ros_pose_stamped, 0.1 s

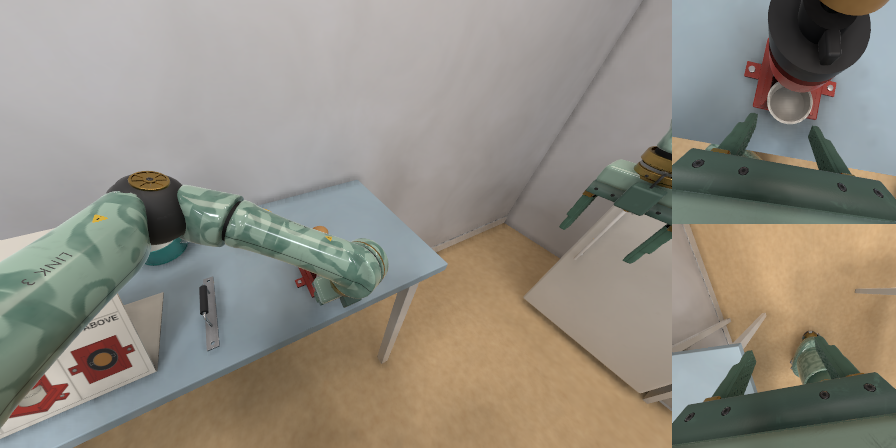R 488 -435 222, 0 1 -100, -83 -56 -1, 82. L 473 28 34, 37 21 -91, 49 -87 0, 72. Base. Head 4 41. Camera 171 5 508, 75 5 -66, 6 -100 0
right_pose: {position: {x: 0.4877, y: -0.4349, z: 0.2219}, orientation: {x: -0.883, y: 0.470, z: 0.000, w: 0.003}}
right_gripper: {position: 0.0824}
left_pose: {position: {x: 0.4733, y: 0.0277, z: 0.0336}, orientation: {x: -0.944, y: -0.248, z: -0.210, w: 0.055}}
left_gripper: {position: 0.0718}
base: {forward: 0.0000, left: 0.0000, turn_left: 0.000}
head: {pan: 0.064, tilt: 0.724}

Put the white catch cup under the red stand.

right_pose: {position: {x: 0.4879, y: -0.4346, z: 0.2219}, orientation: {x: -0.883, y: 0.470, z: 0.000, w: 0.003}}
left_pose: {position: {x: 0.4654, y: 0.0233, z: 0.0336}, orientation: {x: -0.944, y: -0.248, z: -0.209, w: 0.054}}
base: {forward: 0.0000, left: -0.0002, turn_left: 0.000}
